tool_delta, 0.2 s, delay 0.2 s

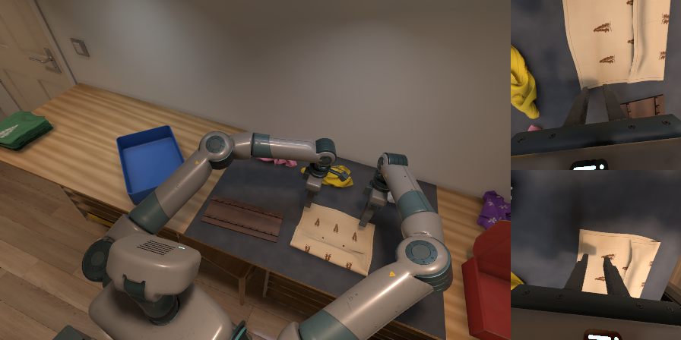R 431 858 545, -6 99 -15, -39 -16 -91, 34. L 237 853 621, 0 100 0, -39 -1 -92, 32. Base. Camera 1820, 3 74 67, 100 -3 0

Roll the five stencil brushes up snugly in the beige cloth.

R511479519512499500500 L522479517501499500503
